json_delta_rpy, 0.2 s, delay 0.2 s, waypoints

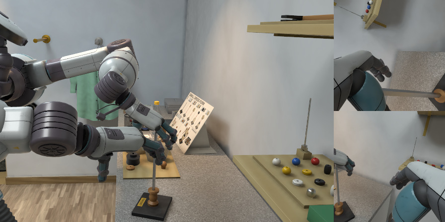R 679 -447 324, 9 52 -85, 88 35 31, 119, tips 21 -14 152, 30 130 154, 6 130 155. L 712 -109 271, 21 50 -84, -94 33 -3, 95, tips 21 0 153, 34 -116 155, 9 -116 155. Base. Camera 804 -1164 660, -5 97 -25, 100 7 5

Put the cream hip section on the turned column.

{"right": {"position": {"x": 0.5, "y": 0.5, "z": -1.1}, "rotation": {"roll": -0.5, "pitch": 0.0, "yaw": 0.0}, "thumb": {"thumb_x": -0.1, "thumb_y": 0.1, "thumb_z": 0.0}, "index": {"index_x": 0.0, "index_y": -0.1, "index_z": 0.0}}, "left": {"position": {"x": -4.6, "y": 69.8, "z": 50.0}, "rotation": {"roll": 0.0, "pitch": 0.7, "yaw": -10.7}, "grip": 0.88, "thumb": {"thumb_x": 0.0, "thumb_y": 5.1, "thumb_z": 0.0}, "index": {"index_x": 0.0, "index_y": -5.0, "index_z": 0.0}, "middle": {"middle_x": 0.0, "middle_y": -5.7, "middle_z": 0.0}}, "base": {"forward": 0.0, "left": -0.6, "turn_left": 0.0}}
